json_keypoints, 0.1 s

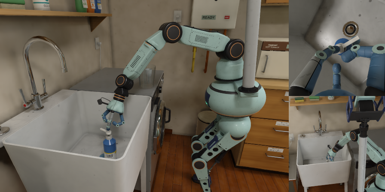R 577 396 762, 23 49 -84, 11 -87 -48, 9, tips 0 0 147, 17 10 109, -16 9 108. Camera 217 1164 1290, 20 -90 -39, -98 -21 0
{"arm": {"points": [550.1, 336.6, 863.3, 575.6, 408.2, 769.3, 578.7, 382.8, 755.3], "thumb": [0.0, 0.0, 146.7], "index": [16.6, 9.7, 108.5], "middle": [-16.1, 9.1, 108.2]}}

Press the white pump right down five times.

{"arm": {"points": [550.2, 336.7, 865.4, 575.7, 408.3, 771.3, 578.7, 382.7, 757.3], "index": [16.7, 9.1, 107.8], "middle": [-16.2, 9.2, 108.1]}}
